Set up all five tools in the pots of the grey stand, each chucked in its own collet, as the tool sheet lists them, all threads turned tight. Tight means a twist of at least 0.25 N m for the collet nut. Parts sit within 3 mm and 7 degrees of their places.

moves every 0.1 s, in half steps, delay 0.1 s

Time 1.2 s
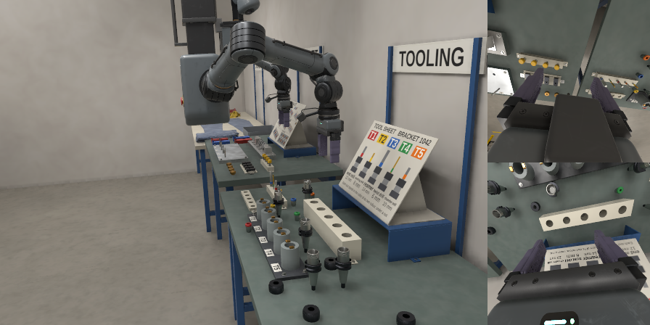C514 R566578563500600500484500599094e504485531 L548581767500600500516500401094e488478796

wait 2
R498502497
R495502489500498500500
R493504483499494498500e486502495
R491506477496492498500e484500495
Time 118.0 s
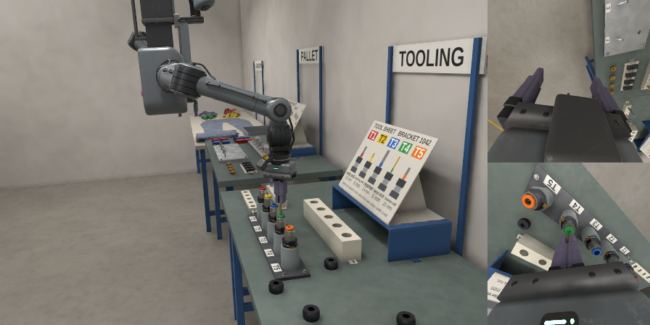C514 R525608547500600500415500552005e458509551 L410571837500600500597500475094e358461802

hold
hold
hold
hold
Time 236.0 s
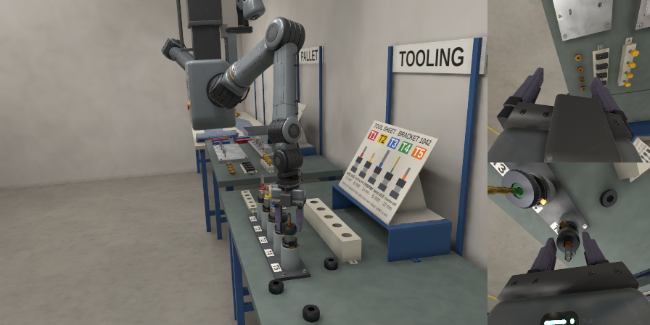C514 R529621523500600500599500489051e533481553 L460585814500600500597500476094e408476777

R500500500500430500460
R500500500500466500460
R499500498500488500500
R500500500500496500460
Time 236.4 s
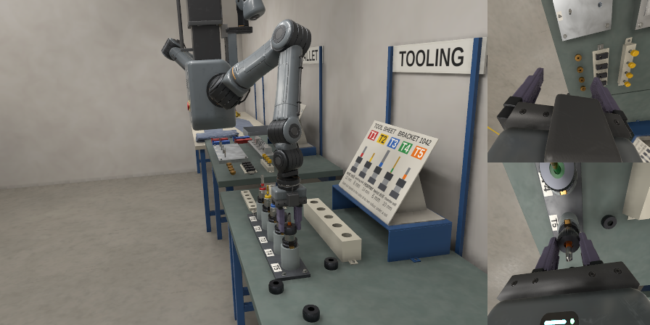C514 R529621522500600500597500523041e537483555 L460585814500600500597500476094e408476777

R500500500500500500500
hold
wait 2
R500500500500546500500
R500500500500592500500e471486481
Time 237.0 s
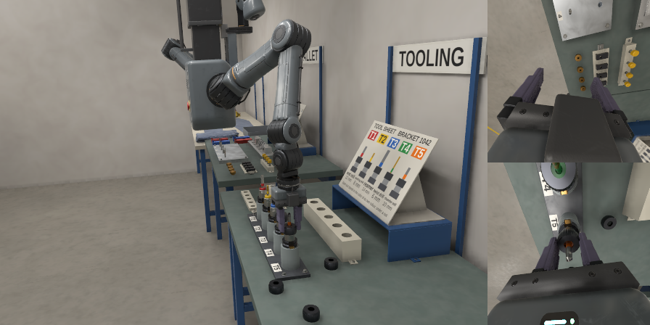C514 R529621522500600500597500523040e537483555 L460585814500600500597500476094e408476777

R502500499502606499500
R502500499502606499500e467490479
R502500499500608500500
R502500499500608500500
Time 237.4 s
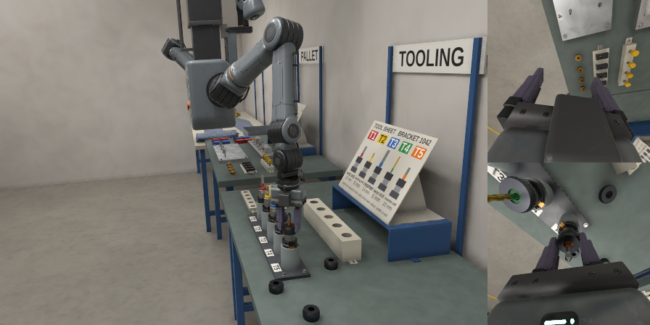C514 R529621523500600500582500442040e528480549 L459585814500600500597500476094e408476777

R502500499499608498500
R502500499499608498500e467496482
R502500499500608500500
R502500499500608500500
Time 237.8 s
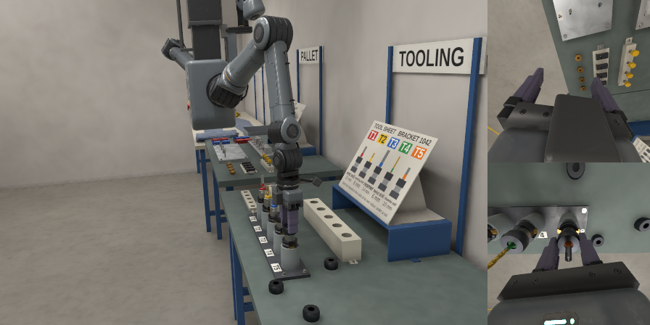C514 R529621523500600500513500401040e520478545 L459585814500600500597500476094e408476777

R502500499499608498500
R503500498499608498500e470500482
R502500496500608500500
R502500496500608500500
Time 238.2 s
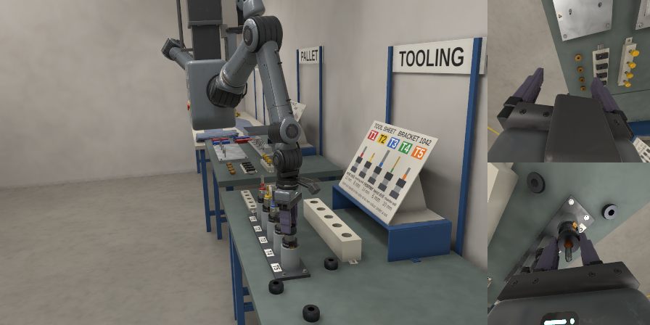C514 R529621523500600500444500417040e515478542 L459585814500600500597500476094e408476777

R500500497499608498500
R500500497499608498500
R500500497500606500500e475506489
R500500497500606500500
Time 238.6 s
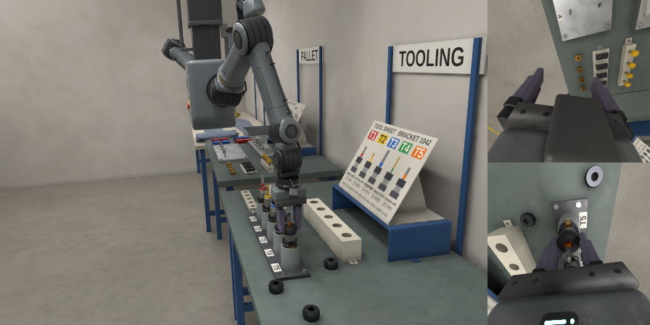C514 R529621523500600500401500485040e507480538 L459585814500600500597500476094e408475777

R500500497500608500500
R500500497500608500500
R500500497500608500500
R500500497498608501500e480508490
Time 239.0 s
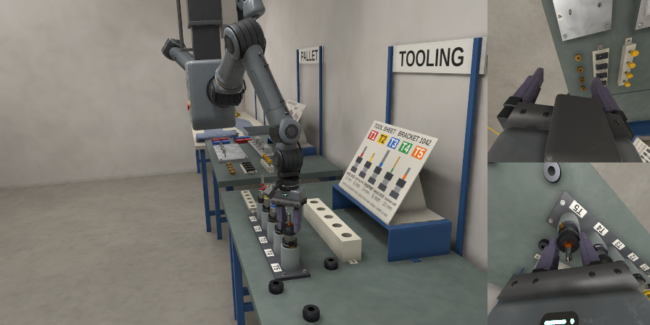C514 R529621523500600501422500562040e501481535 L460585814500600500597500476094e408476777

R499500498498608501500
R499500498500608500500
R499500498499608498500
R499500498500608500500
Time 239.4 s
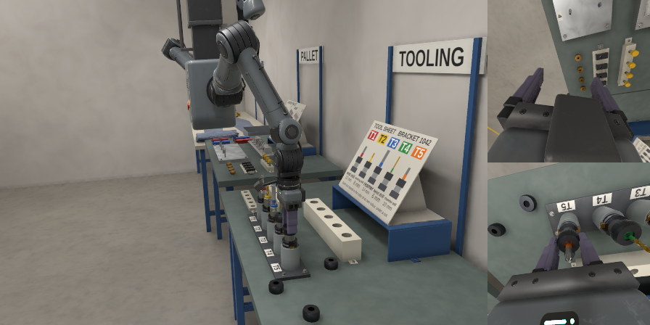C514 R529621523500600500492500600040e496484533 L460585814500600500597500476094e408475777

R499500498500608500500
R499500498500600500511
R499500498500570500500
R500500500500534500500
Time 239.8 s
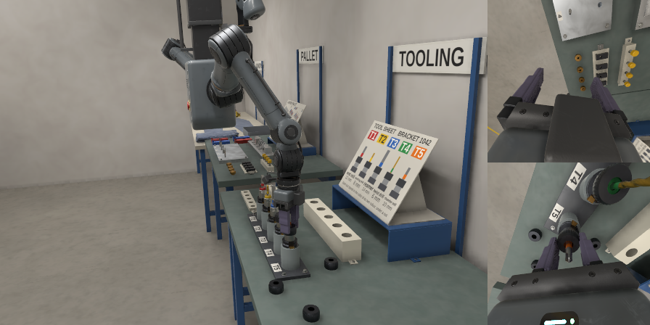C514 R529621523500600500566500575040e491486531 L460585814500600500597500476094e408475777

R500500500500512500500
hold
hold
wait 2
R500500500500456500500e514492505
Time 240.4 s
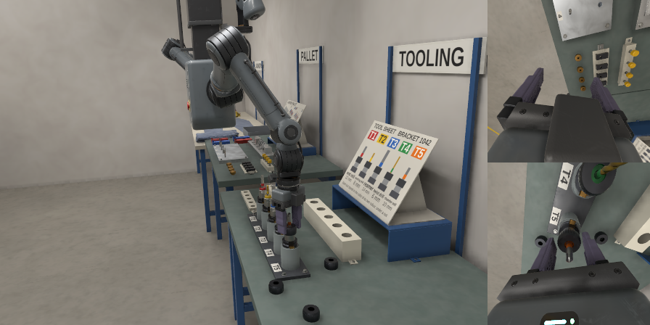C514 R529621522500600500577500563051e490487531 L460585814500600500597500476094e408475777

R500500500500412500500
R503500500500398500500
R501500502500396500500
R500500500500396500500
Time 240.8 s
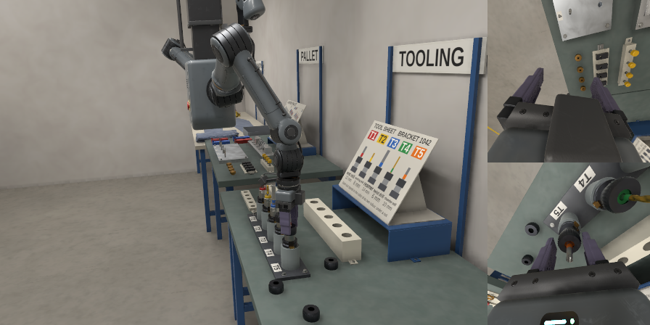C514 R529621522500600500535500594051e493485532 L460585814500600500597500476094e408475777

R500500500500396500500
R500500500500398500500e527488513
R500498500500398500500
R500498500500396500500
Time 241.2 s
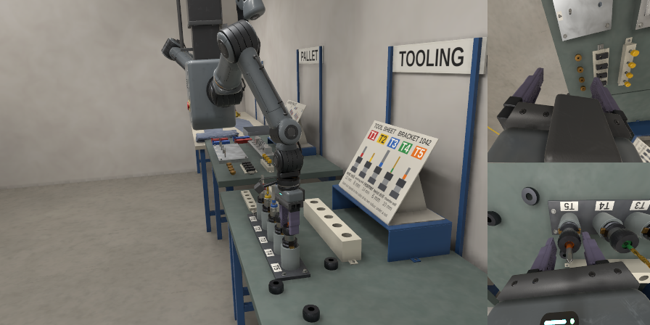C514 R529621522500600500458500591051e498483534 L460585814500600500597500476094e408476777

R500500500500396500500
R500500500500396500500
R500500500500396500500
R500500500500396500500e532492514
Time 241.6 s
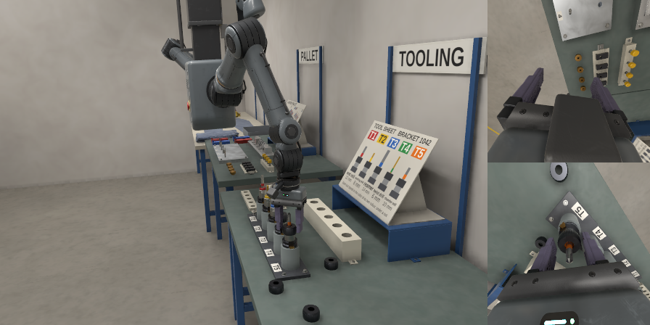C514 R529621522500600500403500524051e505480537 L460585814500600500597500476094e408476777

R500500500500404500460
R500500500500434500460
R500500500500466500460
R500500500500486500460
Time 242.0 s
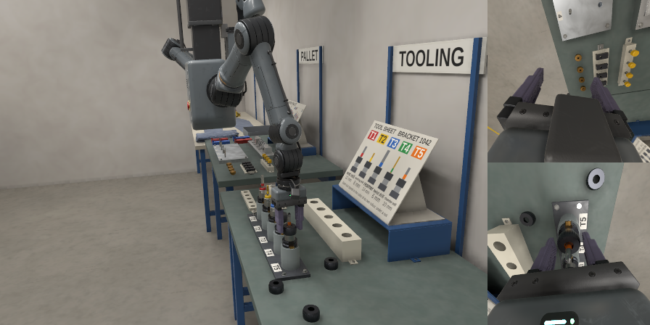C514 R529621522500600500406500467048e509479539 L460585814500600500597500476094e408476777

R500500500500496500490
R500500500500500500490
R500500500500502500490
hold
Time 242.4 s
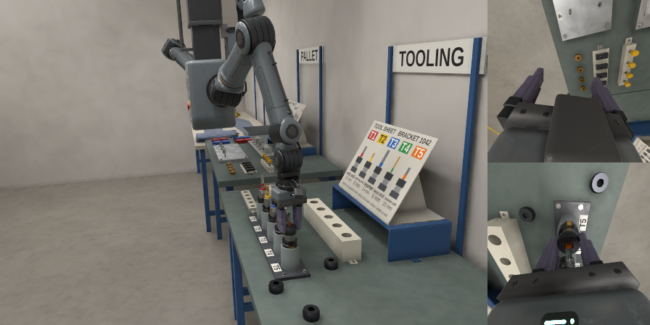C514 R529621522500600500408500461041e510479539 L460585814500600500597500476094e408476777

hold
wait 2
R500500500500544500500
R500500500500590500500
R500500500500606500500e473506487
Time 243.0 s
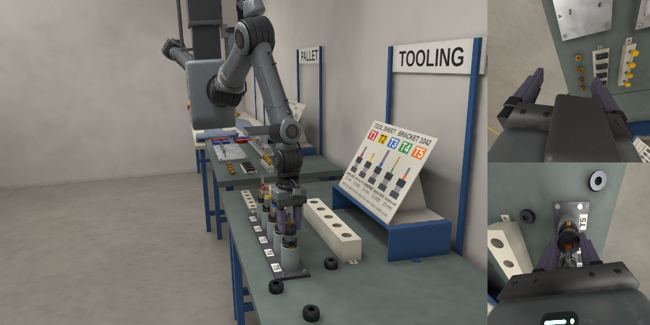C514 R529621522500600500403500475041e508480539 L460585814500600500597500476094e408476777

R500500500500606500500
R500500500500606500500
R502500499500606500500
R503500500500606500500
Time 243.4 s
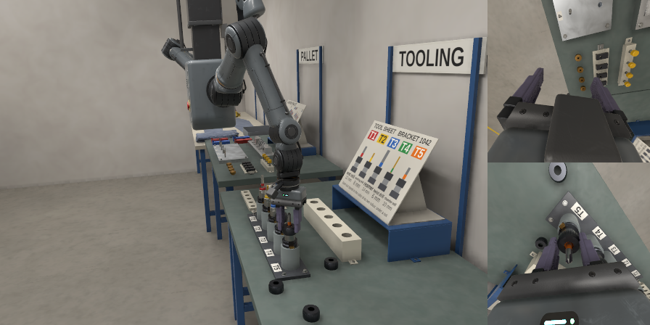C514 R529621522500600500421500561041e500482535 L459585814500600500597500476094e408475777

R503500500500606500500e480508493
R502500499499606498500
R502500499499604498500
R503500498500592500500
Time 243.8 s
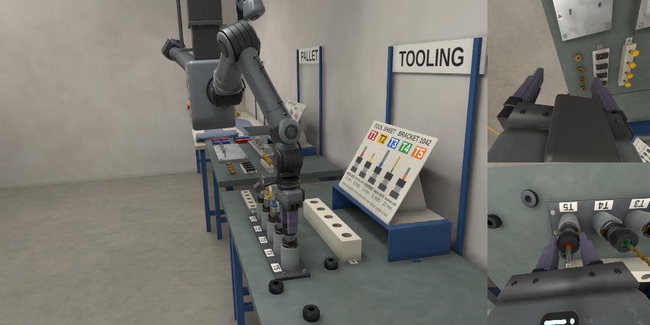C514 R528621523500600500489500599041e495484533 L460585814500600500597500476094e408476777

R503500498500580500500
R503500498499576498500
R500500497499570498500
R499500498500544500500
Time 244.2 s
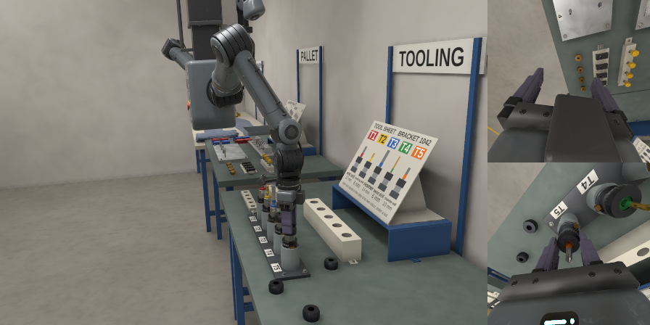C514 R529621523500600500542500591041e493485532 L460585814500600500597500476094e408476777

hold
hold
R500500497500502500514
hold
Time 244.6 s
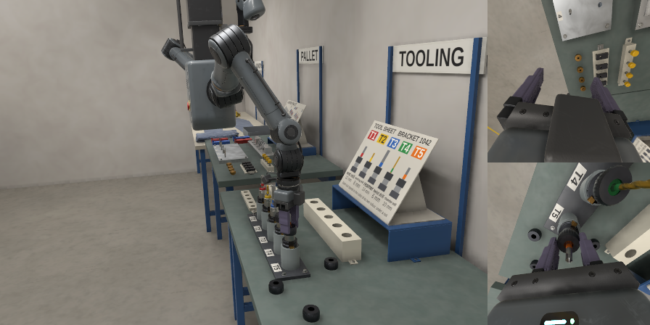C514 R529621523500600500558500581041e491486532 L460585814500600500597500476094e408476777

hold
hold
hold
hold
hold
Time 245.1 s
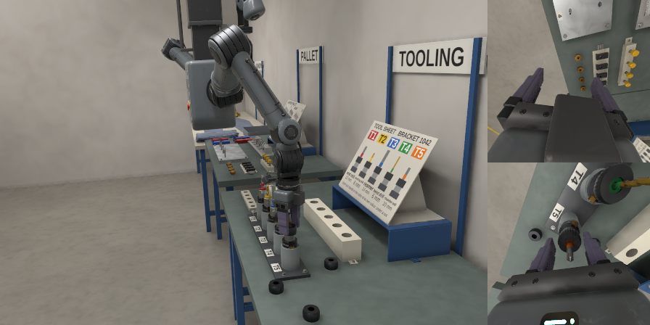C514 R529621522500600500559500581055e491486531 L460585814500600500597500476094e408476777

R501480502
R501460502
R500442500e485452523
R497432500e481446529
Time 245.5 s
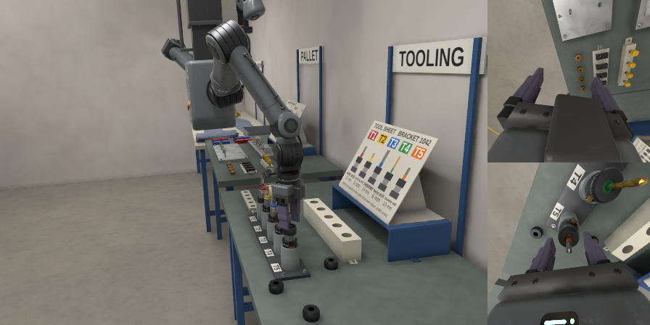C514 R529613522500600500559500581055e489480534 L459585814500600500597500476094e408476777

R499436498e481452529
R500450500500500500500
R498466501
R500480500
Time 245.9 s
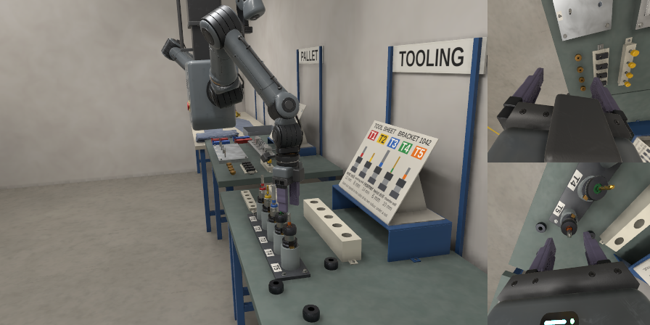C514 R529602522500600500559500581055e485471540 L460585814500600500597500476094e408476777

R502490499
hold
hold
hold
B497500500
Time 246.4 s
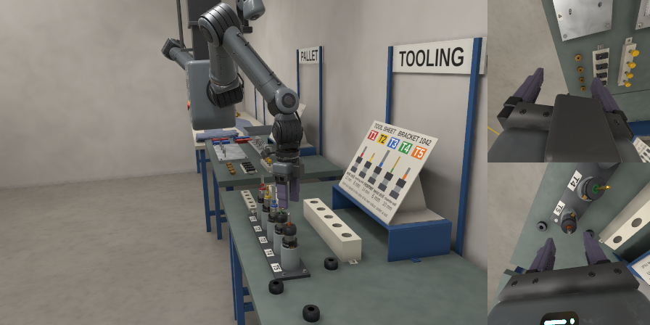C514 R529601522500600500559500581055e485471540 L460585814500600500597500476094e408476777

B487500500
B473500499
B460501499
B449501499
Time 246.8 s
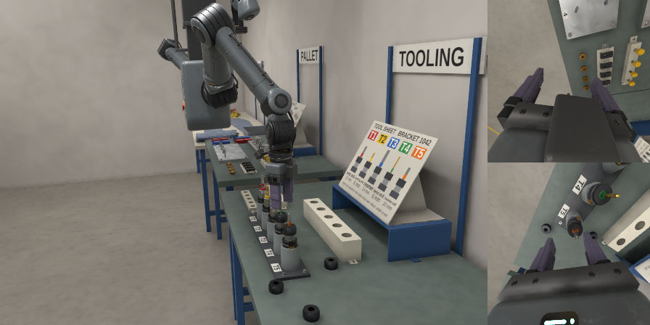C514 R518600520500600500559500581055e474471538 L450585812500600500597500476094e397476776

B443501499
B440501499
B442501499
B447501499
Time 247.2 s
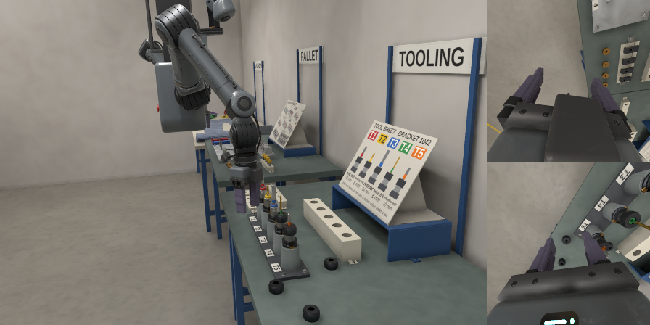C514 R492601516500600500559500580055e449471534 L424585808500600500597500476094e372476771

B455501499
R504500502 B467500500
B480500500
hold
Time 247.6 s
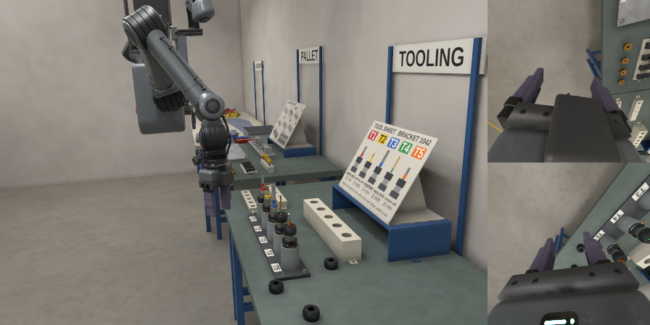C514 R476601513500600500560500580055e433471531 L408585805500600500597500476094e357476769

hold
hold
hold
hold
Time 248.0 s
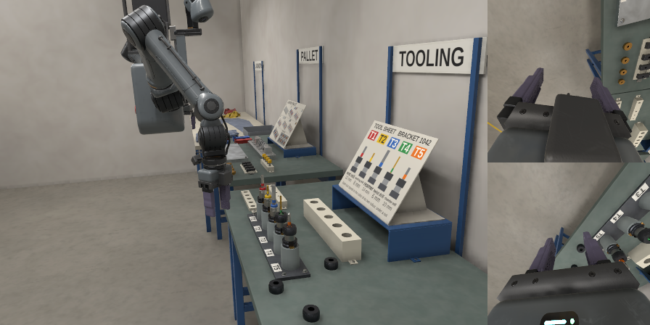C514 R477601513500600500560500580055e433471531 L409585805500600500597500476094e357476769

hold
hold
Re488508494
Re472520486
Re464528482
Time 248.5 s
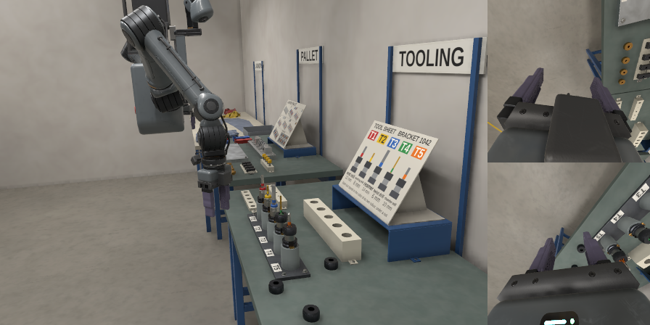C514 R477601513500600500560500580055e430473530 L409585805500600500597500476094e357476769

Re464532482
Re467534482
Re468534484
Re468536484
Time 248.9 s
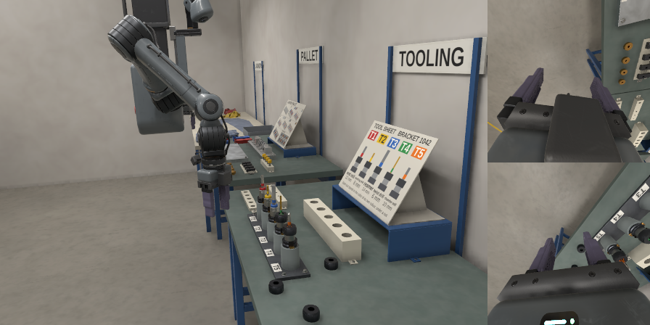C514 R477601513500600500560500580055e422480526 L409585805500600500597500476094e357476769

Re471536484
Re475536486
R502502499500498500506e478538487
R511508492501490502500e499534486
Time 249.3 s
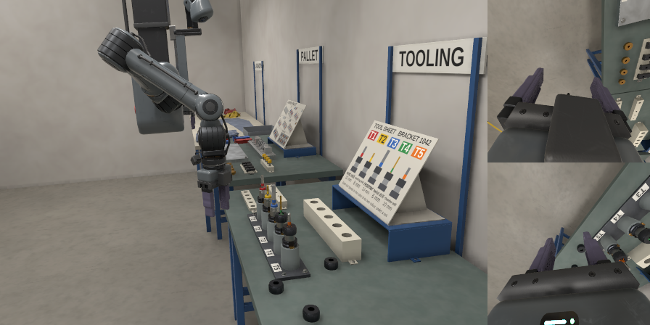C514 R477601513500600500559500581055e416488523 L409585805500600500597500476094e357476769

R521514482501480504500e527522486
R528516477501472504500
R528518474504468505500
R528520474504466505500
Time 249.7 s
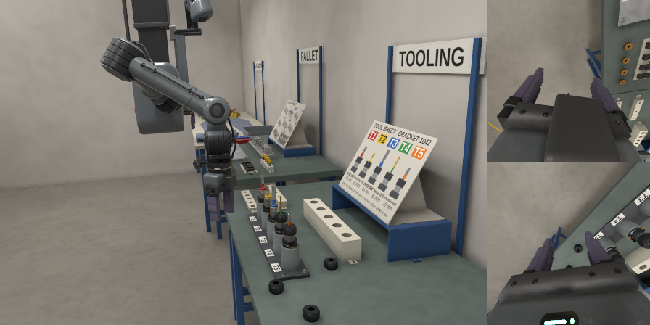C514 R481604509497600501545500589061e424493520 L409585805500600500597500476094e357476769

R528520474502464506500
R531518475500464507500
R531518475500464507500
R528518474499464506500
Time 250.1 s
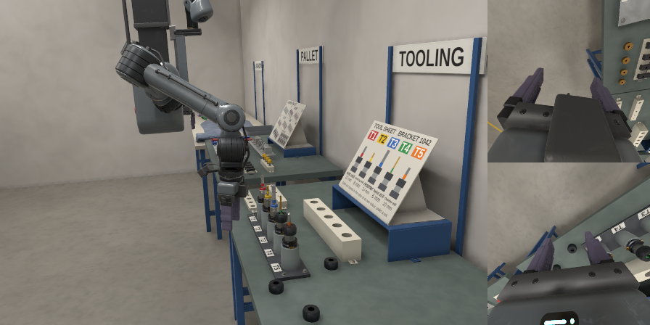C514 R488608504492600502519500598061e434499518 L409585805500600500597500476094e357476769

R528518474499466506500
R528518474499466506500
R531520475499464506500
R530520473499464506500
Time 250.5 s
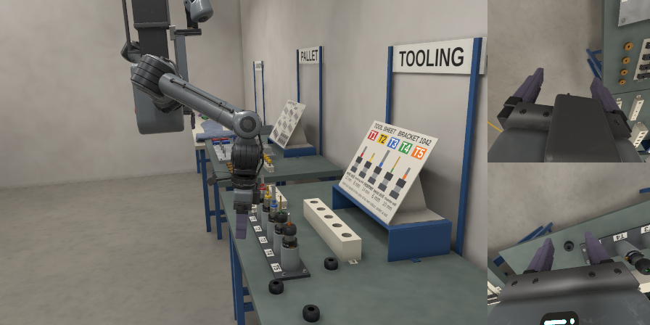C514 R494611498488599500496500600061e441504517 L409585805500600500597500476094e357476769

R528518474498466507500
R528518474498464507500
R531518475496464505500
R530520473496466505500
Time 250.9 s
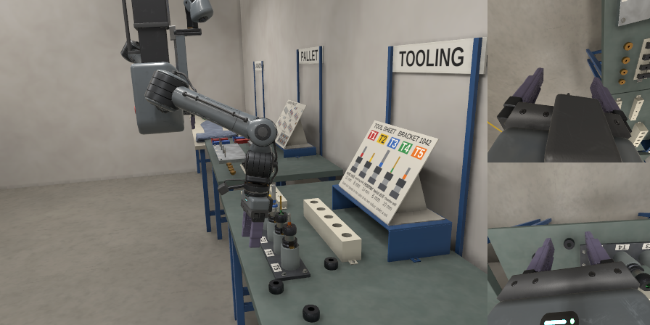C514 R501616492484599494465500594061e450517517 L409585805500600500597500476094e357476769

R530520473496466505500
R530520473496464505500
R530518473496464505500
R531518475494464505500
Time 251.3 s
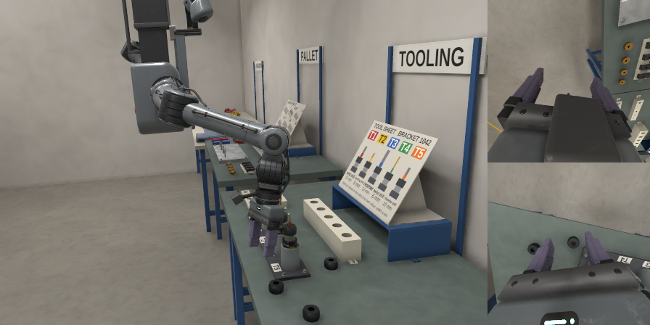C514 R507621486482598488441500581061e457530519 L409585805500600500597500476094e357476769

R530518476494464505500
R528518474495464504500
R530520473495464504500
R530520473492464503500
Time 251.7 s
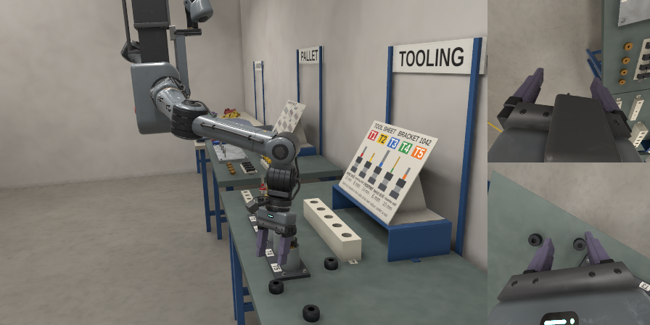C514 R513624481483597481424500565061e461535521 L409585806500600500597500476094e357476769

R531520475492464503500
R530520473494466502500
R530520473494466502500
R530520473494464502500
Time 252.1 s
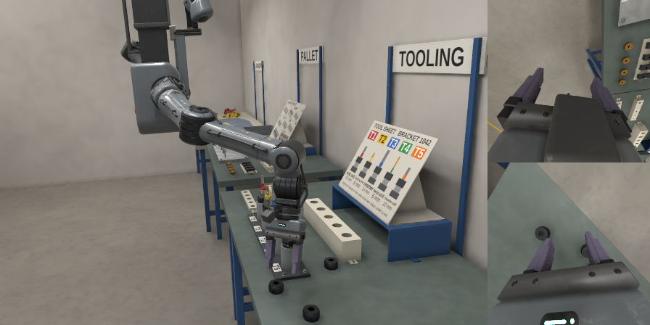C514 R519629476487595472409500542061e466540524 L409585806500600500597500476094e357476769

R531520475493464500500
R531520475493464500500
R528522474493464500500
R530522476493464500500
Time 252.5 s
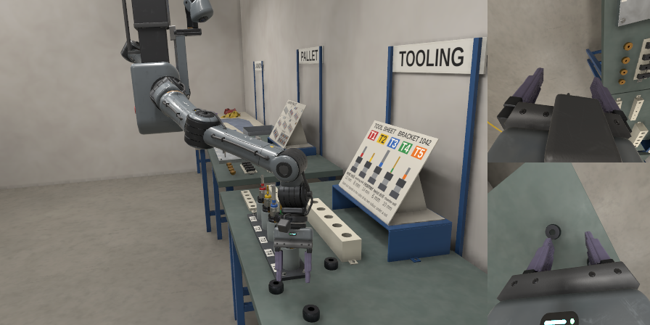C514 R527634469495593465401500512061e470543526 L409585805500600500597500476094e357476769

R528524477493464500500
R528526477493464498500
R526528478493466498500
R518524484494472499500
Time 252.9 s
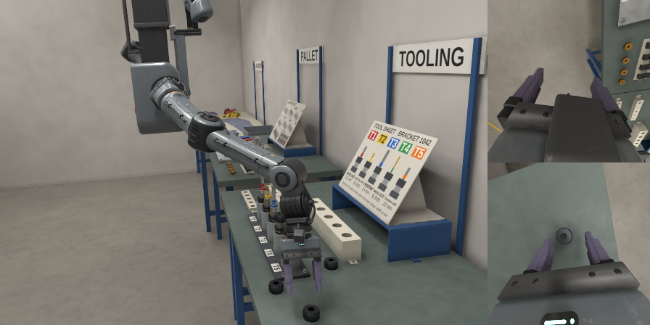C514 R532639465505592461401500488061e471546528 L409585806500600500597500476094e357476769

R511518492497480500500
R504510495499490498500
R502506499
hold
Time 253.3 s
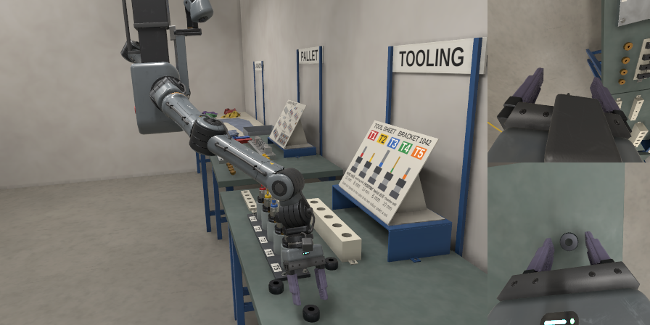C514 R535643462511591460404500473061e472548529 L409585805500600500597500476094e357476769

hold
hold
hold
R501512502
